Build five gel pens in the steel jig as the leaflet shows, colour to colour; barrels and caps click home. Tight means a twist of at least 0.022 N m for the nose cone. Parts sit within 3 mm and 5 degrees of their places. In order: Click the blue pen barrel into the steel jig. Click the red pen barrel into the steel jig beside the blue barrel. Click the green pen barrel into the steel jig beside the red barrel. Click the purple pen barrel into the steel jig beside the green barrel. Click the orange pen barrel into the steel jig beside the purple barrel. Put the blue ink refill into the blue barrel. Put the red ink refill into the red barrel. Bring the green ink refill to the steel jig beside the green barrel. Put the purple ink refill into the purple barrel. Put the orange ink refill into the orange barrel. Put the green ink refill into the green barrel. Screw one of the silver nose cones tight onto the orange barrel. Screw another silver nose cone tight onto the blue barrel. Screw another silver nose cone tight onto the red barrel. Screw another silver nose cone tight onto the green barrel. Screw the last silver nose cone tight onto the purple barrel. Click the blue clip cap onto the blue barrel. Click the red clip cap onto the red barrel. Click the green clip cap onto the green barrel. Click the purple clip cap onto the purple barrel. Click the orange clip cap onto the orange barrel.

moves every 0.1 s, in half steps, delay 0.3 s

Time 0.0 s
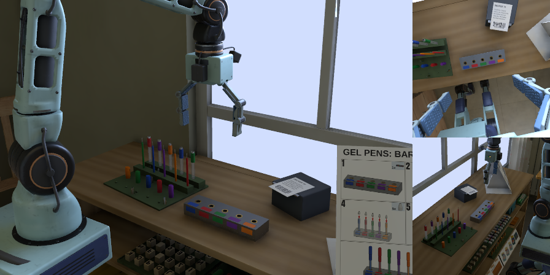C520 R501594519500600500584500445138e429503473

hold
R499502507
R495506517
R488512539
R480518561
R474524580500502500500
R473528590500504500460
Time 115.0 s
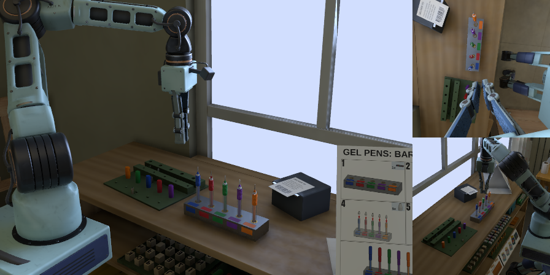C520 R483602532500600500473500404010e396527525

R502528486499450499500e520458450
R503526489499448499500e524456443
R503524491500442500500e532454434
R503520494500440500500e541456428
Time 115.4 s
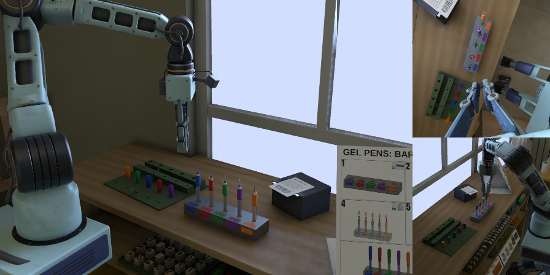C520 R484607529499600500497500400010e398521519

R504514498500436500500e546458425
R504508504500434500500e552462425
R506504508500432500500e556468426
R506498511500436500500e549480439
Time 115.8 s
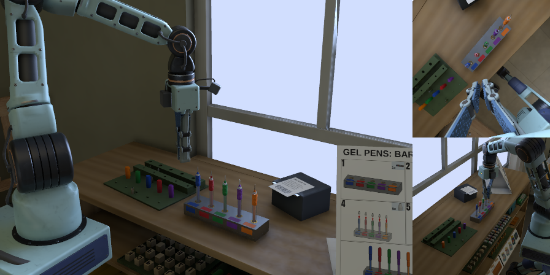C520 R484613527500600500539500408010e405511505

R507492515500440500500e540488455
R507488515500444500500e530494474
R509486517500446500500e524496484
R508484518501450501500e517498491
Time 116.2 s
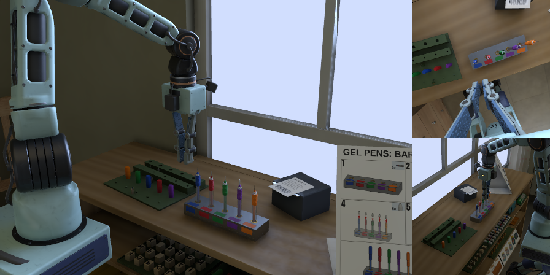C520 R485614528500600500579500438010e417505490

R509482520501452501500e513500495
R508480518500458500500e510500498
R506482517500466500500e507500498
R505486513500476500500e506500500
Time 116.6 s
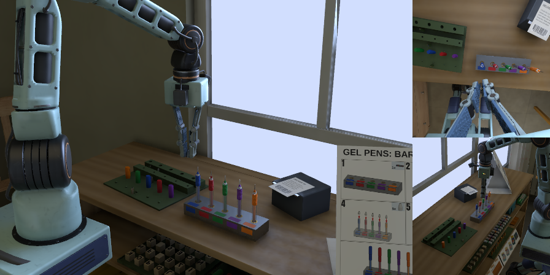C520 R487611532500600500597500475010e422504486

R503492506500486500500
hold
hold
hold
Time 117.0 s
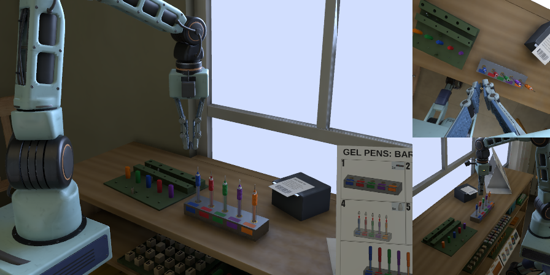C520 R488607536500600500600500501010e424504486

R501500499500498500500
R507496490500494500500
R518490473500486497500
R527482454500478497500e497494477
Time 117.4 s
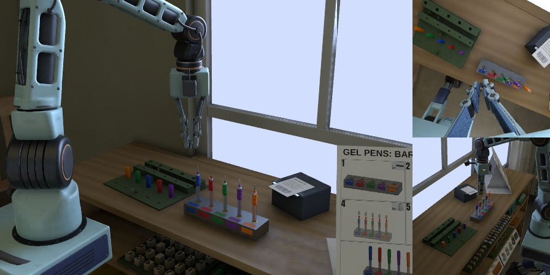C520 R489606536500600500600500503010e424504486

R534478435500470497500e495494473
R538480423499464499500e496494466
R536484413499460499500e502496463
R530488413497460500500e503496462
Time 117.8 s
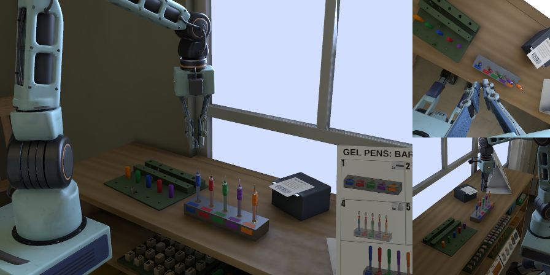C520 R493604529501600500599499516010e424503483

R522494419499462501500e506496464
R518500429497468503500
R511502447497476503500
R505502469499486501500
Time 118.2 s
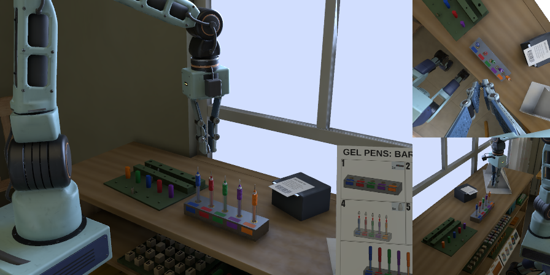C520 R500600510502600501590498544010e424502474

R501500487
hold
R501500501499500499500
hold
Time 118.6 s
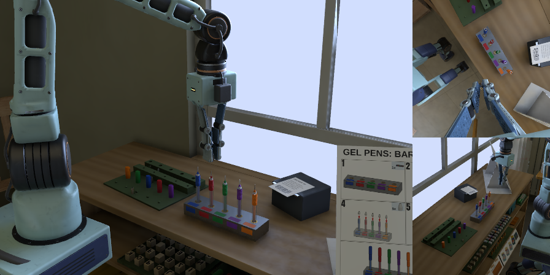C520 R502601500500600500582500558010e425502470

hold
hold
hold
R501498501500498500500
R501498501500496500500e491502530
